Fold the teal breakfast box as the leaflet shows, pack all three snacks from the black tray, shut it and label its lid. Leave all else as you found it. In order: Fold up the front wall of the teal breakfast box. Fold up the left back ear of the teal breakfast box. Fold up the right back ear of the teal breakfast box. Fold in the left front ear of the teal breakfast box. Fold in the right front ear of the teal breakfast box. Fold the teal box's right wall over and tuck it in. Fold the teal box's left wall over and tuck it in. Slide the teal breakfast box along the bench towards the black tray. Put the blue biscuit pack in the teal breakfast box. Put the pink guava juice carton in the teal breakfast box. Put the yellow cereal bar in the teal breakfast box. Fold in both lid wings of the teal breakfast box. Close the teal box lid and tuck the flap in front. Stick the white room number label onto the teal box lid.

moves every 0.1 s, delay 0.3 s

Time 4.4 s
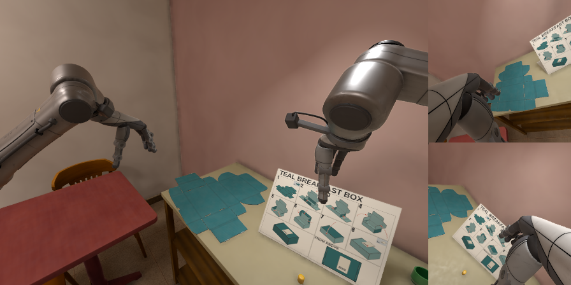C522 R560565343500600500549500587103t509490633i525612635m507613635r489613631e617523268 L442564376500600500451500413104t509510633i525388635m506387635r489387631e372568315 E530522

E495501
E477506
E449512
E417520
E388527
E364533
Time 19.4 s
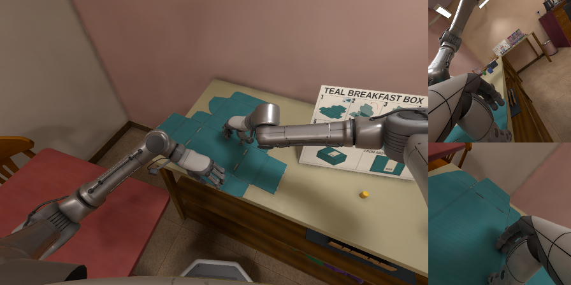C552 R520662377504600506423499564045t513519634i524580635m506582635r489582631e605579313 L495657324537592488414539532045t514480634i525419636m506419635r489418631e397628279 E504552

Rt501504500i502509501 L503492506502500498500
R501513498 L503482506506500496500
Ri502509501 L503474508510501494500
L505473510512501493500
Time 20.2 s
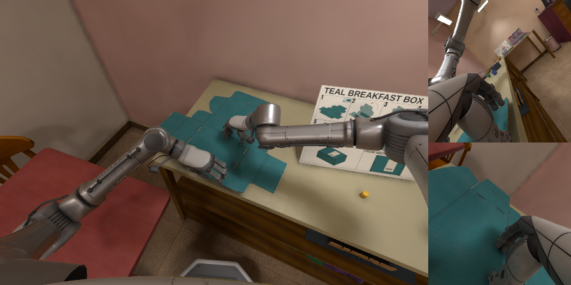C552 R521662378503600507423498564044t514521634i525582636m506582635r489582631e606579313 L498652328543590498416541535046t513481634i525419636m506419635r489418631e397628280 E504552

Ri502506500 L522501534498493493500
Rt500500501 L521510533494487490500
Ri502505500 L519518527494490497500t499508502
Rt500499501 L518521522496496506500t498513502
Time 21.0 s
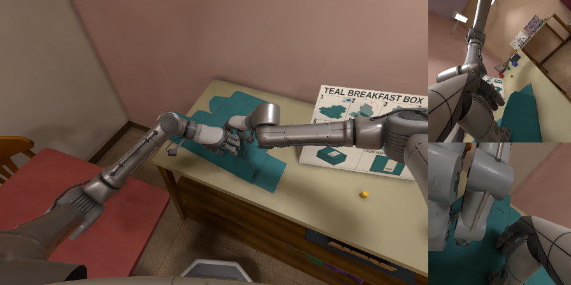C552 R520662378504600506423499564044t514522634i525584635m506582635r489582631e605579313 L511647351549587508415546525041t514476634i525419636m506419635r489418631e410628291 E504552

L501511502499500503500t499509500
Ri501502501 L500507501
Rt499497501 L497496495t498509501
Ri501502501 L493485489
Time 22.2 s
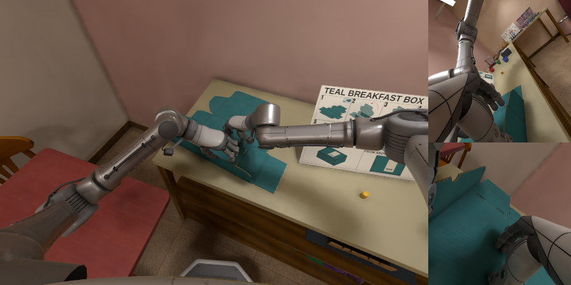C552 R520662377503600506423498564045t514521634i525583636m506582635r489582631e606579312 L506642341535594506408533523052t512487635i525419636m506419635r489418631e405626290 E504552

R499496497 L485503496497463499500t502490500i500506500m500505500r500505500e505529457
Ri499498500 L486504496498462498500t502489500i500504500m500505500r500505500e514531454
R500500499 L486506497498461499500t500496499i500503499m500502499r500504500e523532456
L487507498497461499500t501484496i499511497m500507498e532530458
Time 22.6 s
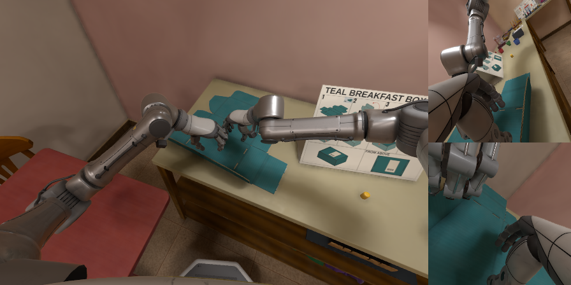C553 R520654375504600506423499564052t513516634i526585635m506584635r489584631e608573311 L496637347521597509403522492042t513482634i525424635m506423635r489423631e401625288 E504552

L487506498497462499500t500500501i500502500m500502500e539526461
L487505497498464500500t500499501
L492503497499477500500t499499501i500499501m500500501
Lt502480494i499510497m500506498
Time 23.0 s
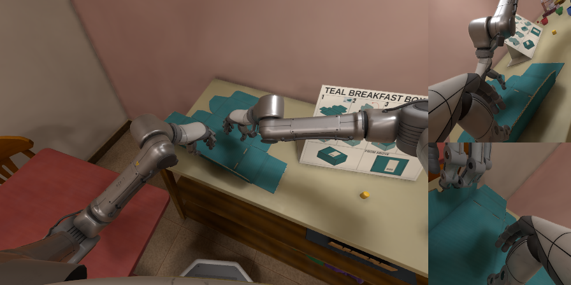C552 R520653376504600506423499564050t513517634i525583635m506584635r489584631e608573312 L490639348516597515423522440025t515471633i524430634m506429634r489428631e410638270 E504552

Lt500500501i500499500m500499500
Lt499505501
hold
L500499498
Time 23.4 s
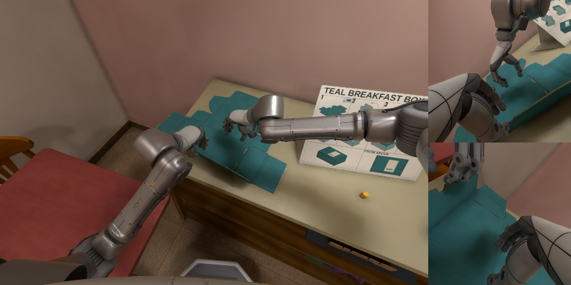C552 R520653376503600506423499564050t513517634i525583635m506584635r489584631e608573312 L486641347512598517448521417020t516468634i524432635m506430635r489429631e421643261 E504552

R500499498 L500499497
R500498498 L500500497
hold
hold
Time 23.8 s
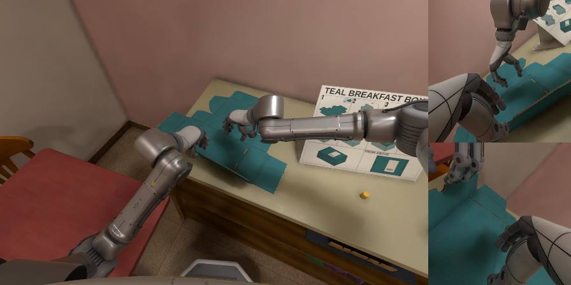C552 R520653376504600506423499564050t513517634i525583635m506584635r489584631e608573312 L486641347511598517448521417023t515469634i524430635m506429635r489429631e421643260 E504552

hold
L500507501t500498500i500501500m500502500r500503500
L501514503t501496500i500504500m500504500r500505500
L501517504m500504500r500505500
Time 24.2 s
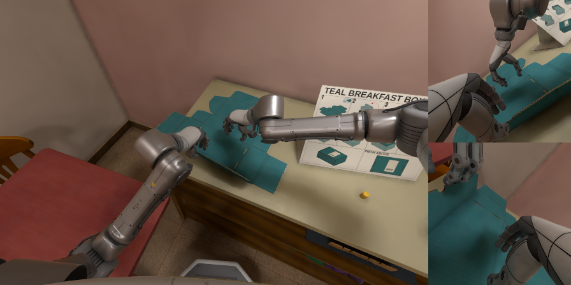C552 R520653376504600506423499564050t513517634i525583635m506584635r489584631e608573312 L486641347511598517448521417023t515469634i524430635m506429635r489429631e421644260 E504552

L501518504t501496500i500504500m500504500r500505500
L501518505t500497500i500504500m500504500r500504500
L502516504t500497500i500504500m500504500r500505500
L501509502t500497500i500504500m500504500r500505500
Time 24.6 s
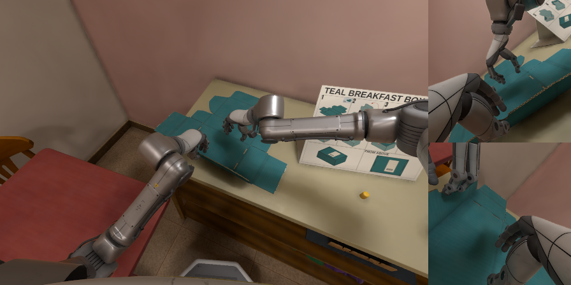C552 R520653376504600506423499564050t513517634i525583635m506584635r489584631e608573312 L486647348511598517448521417016t516465634i524433635m506433635r489434631e421644258 E504552

L500503500t500497500i500504500m500504500r500505500
Lt500497500i500504500m500505500r500505500
Lt500497500i500504500m500505500r500504500
Lt501497500i500504500m500505500r500503500
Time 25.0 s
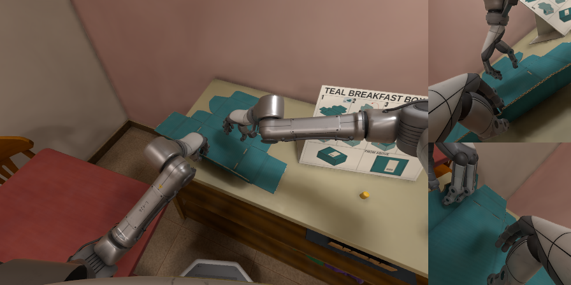C552 R520653376504600506423499564050t513517634i525583635m506584635r489584631e608573312 L487653350511598517448521417008t517462634i525438635m506438635r489440631e421644257 E504552

Lt500501500i500502500m501500500r500501500
Lt501488496i499505498m500502499r500503499
Lt503475489i498511494m500505496r500504498
Lt504467484i497515492m499508495r500505498
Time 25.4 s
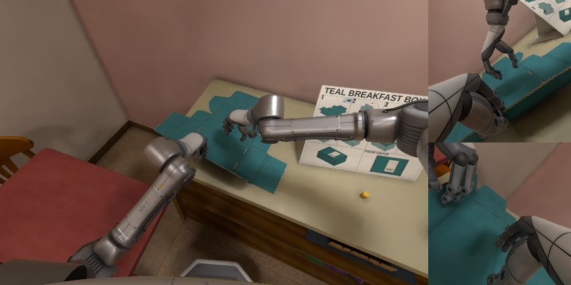C552 R520653376504600506423499564050t513517634i525583635m506584635r489584631e608573312 L487653350511598517448521417001t517460634i525442635m506443636r489444632e421644256 E504552

Lt503470485r500506497
Lt503470486i497516493m499508496
L500499499500499500500t503471486
L500499496500495500500t503471486r500505498
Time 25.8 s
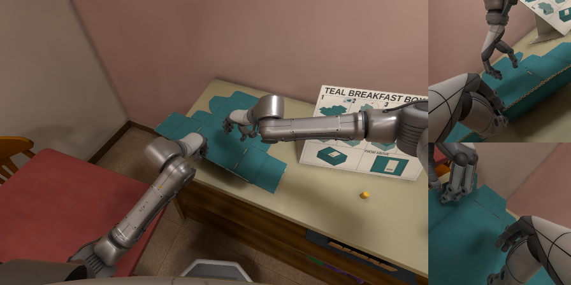C552 R520653376504600506423499564050t513517634i525583635m506584635r489584631e608573312 L487653350511598518448521417000t517457633i524444634m507443634r489444632e421644256 E504552

R498499499500499500500t500502500i500499500m500498500r500498500 L500499493500491500500t503470486e509503493
R492500501500495500500t500505500i500498500m500499500 L501499492500489500500t503470486e509503493
R484501504500490500500t501514498i499493499m500496499 L501499493500489500500t503470486i495514493e507502496
R481501506500488500500t500503500i500498500m500499500 L501500494500489500500t503470485r501507497e503501499
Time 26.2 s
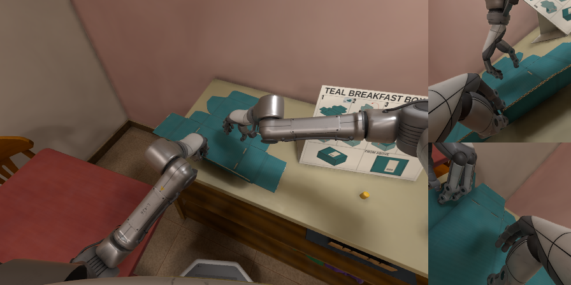C552 R520653376504600506423499564050t513517634i525583635m506583635r489584631e608573312 L487653349511598518452521415000t517458633i526444635m506443634r488444631e423645255 E504552

R480500506500487500500t500497500i500501500 L501500494500489501500t503470486i497515493e500500502
R480500505500487500500 L502499494500489500500t503470486e500499504
R481500505501488500500m500501500 L502499494500489500500t502471486i499517492r500504498e500499505
R482500506501488500500 L502500494500489500500t502470486i495516492m500507497e501499506
